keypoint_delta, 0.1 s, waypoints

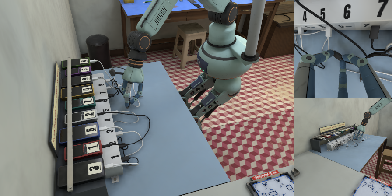R -77 634 701, -18 91 -38, 19 41 89, 19, tips 0 -35 147, 7 4 147, -8 4 147. Base. Camera 672, 0 66 75, 100 0 0

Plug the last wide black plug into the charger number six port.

R497501517505489485503482454t500500500i488499494m512499494 B500500500
